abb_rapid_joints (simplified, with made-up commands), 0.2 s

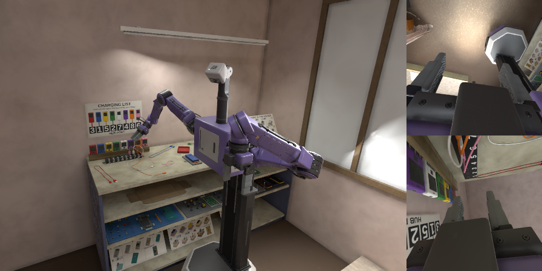R joints 146 45 -70 84 -124 83 -153, 340 -719 156, 76 7 -64, -10 100 0, 42. L joints 70 105 144 116 37 164 124, 309 463 349, 0 0 -100, 0 -100 0, 94. Torso joints 754. Base. Camera 797 1037 753, -50 -81 -30, -86 51 4
T_ROB_R: MoveAbsJ [145.8,44.7,-69.8,84.1,-123.7,82.6,-152.7], v10, fine, tool0;
T_ROB_R: g_MoveTo 41.9;
T_ROB_L: MoveAbsJ [70.4,104.7,143.6,115.9,36.8,164.5,124.2], v10, fine, tool0;
T_ROB_L: g_MoveTo 94.0;
Set_torso [753.5];
Set_base [0.0,0.0,0.0];

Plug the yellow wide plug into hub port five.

T_ROB_R: MoveAbsJ [145.9,44.7,-69.9,84.1,-123.7,82.7,-152.8], v300, fine, tool0;
T_ROB_L: MoveAbsJ [70.6,104.7,143.5,115.9,36.8,164.4,124.3], v300, fine, tool0;
Set_base [-50.1,0.0,0.0];
